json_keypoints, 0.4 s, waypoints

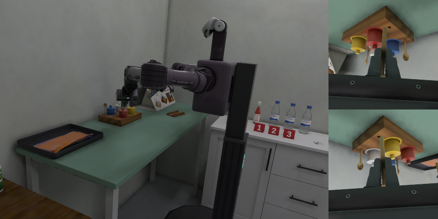R 511 -156 154, 48 51 -71, -72 69 0, 7. L 511 163 154, 49 -51 -71, 72 70 0, 7. Base. Camera -221 1312 489, 37 -89 -25, -91 -40 8
{"right": {"points": [452.9, -217.1, 239.8, 520.6, -165.2, 154.5, 501.3, -146.8, 154.5]}, "left": {"points": [452.1, 223.7, 238.9, 520.5, 171.9, 154.0, 501.4, 153.4, 154.0]}, "base": [0.0, 0.0, 0.000]}

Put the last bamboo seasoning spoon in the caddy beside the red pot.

{"right": {"points": [527.4, -183.1, 206.0, 582.0, -117.9, 120.7, 565.2, -107.0, 120.7]}, "left": {"points": [528.6, 197.7, 204.5, 585.1, 133.9, 119.4, 568.7, 122.5, 119.5]}}
